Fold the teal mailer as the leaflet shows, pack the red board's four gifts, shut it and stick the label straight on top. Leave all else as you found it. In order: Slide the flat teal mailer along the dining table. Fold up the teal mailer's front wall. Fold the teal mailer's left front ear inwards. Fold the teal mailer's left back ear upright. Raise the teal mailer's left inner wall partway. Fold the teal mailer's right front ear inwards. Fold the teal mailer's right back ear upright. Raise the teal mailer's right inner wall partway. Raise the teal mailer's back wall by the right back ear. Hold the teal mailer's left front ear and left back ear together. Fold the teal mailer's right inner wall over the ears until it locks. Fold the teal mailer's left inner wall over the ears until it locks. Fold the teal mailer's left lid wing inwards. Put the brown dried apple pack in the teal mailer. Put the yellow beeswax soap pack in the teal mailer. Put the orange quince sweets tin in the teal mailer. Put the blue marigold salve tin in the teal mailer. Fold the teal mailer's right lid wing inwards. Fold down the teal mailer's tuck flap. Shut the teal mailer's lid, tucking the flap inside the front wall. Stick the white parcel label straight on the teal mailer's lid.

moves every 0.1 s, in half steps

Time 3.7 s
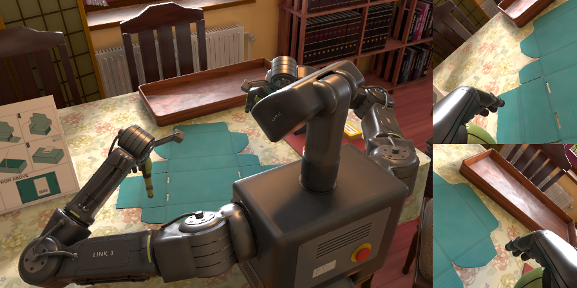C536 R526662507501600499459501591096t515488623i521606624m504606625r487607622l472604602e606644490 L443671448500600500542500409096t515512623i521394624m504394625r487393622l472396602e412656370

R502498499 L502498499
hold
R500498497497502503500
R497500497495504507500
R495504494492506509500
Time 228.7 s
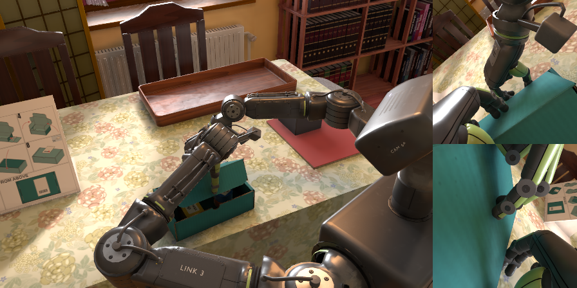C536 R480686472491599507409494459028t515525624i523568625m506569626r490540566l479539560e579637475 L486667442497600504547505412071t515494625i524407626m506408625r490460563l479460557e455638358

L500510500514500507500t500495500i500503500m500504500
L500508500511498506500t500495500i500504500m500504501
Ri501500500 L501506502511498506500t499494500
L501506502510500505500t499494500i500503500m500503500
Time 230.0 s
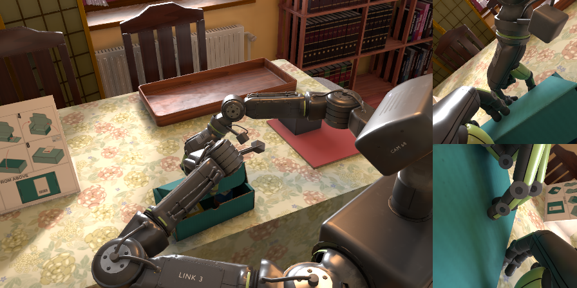C536 R479686472491599507409494459028t515525624i524568625m506569626r490540566l479539560e579637475 L486669442492598516546518413060t515489624i524413626m506414625r490459561l478460556e454642355

L505516496503500500500t500502500i500498500m500498500
L503518495504500502500t500504500i500496500m500496500r500500501e499508493
Re496498498 L502518496500500500500t500509500i500492500m500493500r500500501e499504493
L500518500489500494500t500508500i500492500m500493501r500500502l501500501
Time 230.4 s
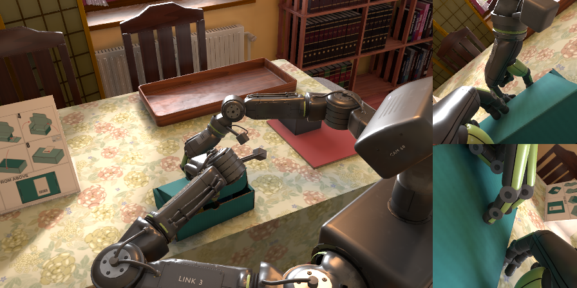C536 R479686472491599507409494459028t515525624i524568625m506569626r490540566l479539560e579638475 L486672442490598518546521414069t515494624i524410625m506410624r490459563l478460557e454643353

L498514504481500490500t500507500i500493500m500494501
L500516506478500490500r500500502l500500502
L501512504481500490500t500494501i500501500m500503501l500501502
Lt501487501i500506501m500508501l500501500
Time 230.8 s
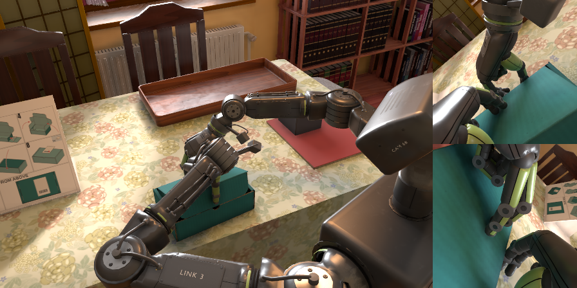C536 R480685472491599507409494459028t515525624i524568625m506569626r490540566l479539560e579637475 L485674443497600506547507412089t515504624i524401625m506400624r490459565l478461559e455642357

Lt501486501i500507501m500509501r500500499l501500499
Lt501485501i500507501m500510501r500500498l501499498
Lt500487501i500507501r500500497
Ri500501500 Lt500488501m500510501l500500498
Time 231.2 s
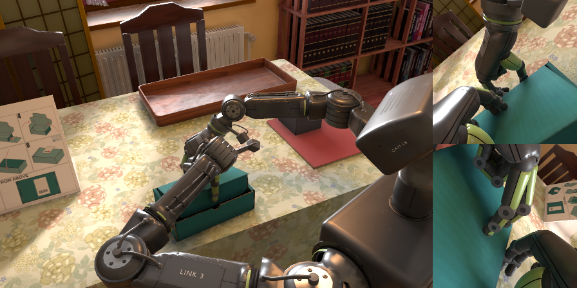C536 R479686472491599507409494459028t515525624i524568625m506569626r490540566l479539560e579637475 L485674443497600506547506412080t515497624i524403625m506401624r490459564l479460558e455642357

Lt500488500i500507501m500511501r500499497l500500498
Lt501487500i500508501l500500498
Lt501487500m500512501r500499497l500499498
Lt501486499i499509501m500513500r500500497l500499498
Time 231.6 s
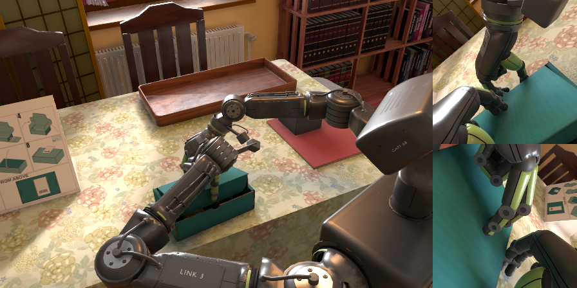C536 R480686472491599507409494459028t515525624i524568625m506569626r490540566l479539560e579637475 L485674443497600506547506412076t515494625i524404625m506402624r490459561l479460555e455642357

Lt500489500i499508501m500511501r500499497l500499498
Lt500493500i500506501m500510501r500499497l500499498
Lt500497500i500505501m500508501l500499498
Lt500498500i500504501
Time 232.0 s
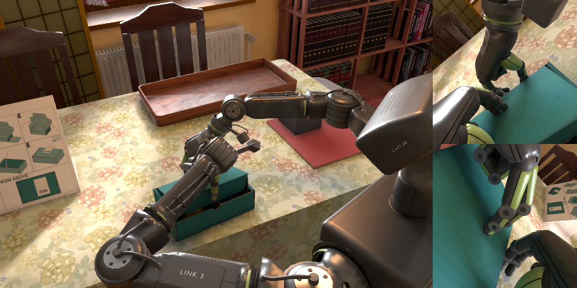C536 R480686472491599507409494459028t515525624i524568625m506569626r490540566l479539560e579637475 L485674443497600506547507412075t515492625i524404625m506402625r490458557l478459553e455642357

L505512493t500500501i500503500m500507500r500500501l501501501
L506512489t500504500i500502500m500504501r500501504l501502504
L510512484t500507500i500501500m500502501r500502509l501502506
R504494499 L513508478t500506499l500501503
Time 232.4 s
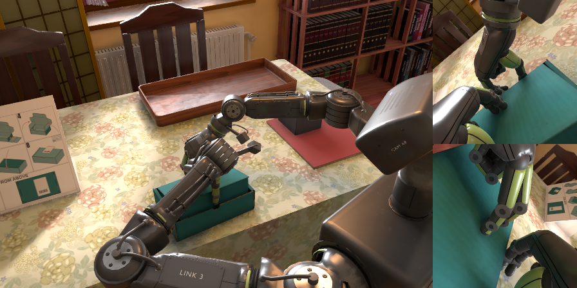C536 R480686472491599507409494459028t515525624i524568625m506569626r490540566l479539560e579637475 L486675441497600505547506412085t515500625i524402625m506398625r490459561l479460555e455643356

R516462512i501500501 L514508477492500497500t500504500m500506501l500500502
R532426530501502502500 L513510481490500495500t500502500m500507501l500500502
R556422536500512503500i500499500 L511514485
R577438536497522503500 L508516488495500497500t500499500i500502501m500509501
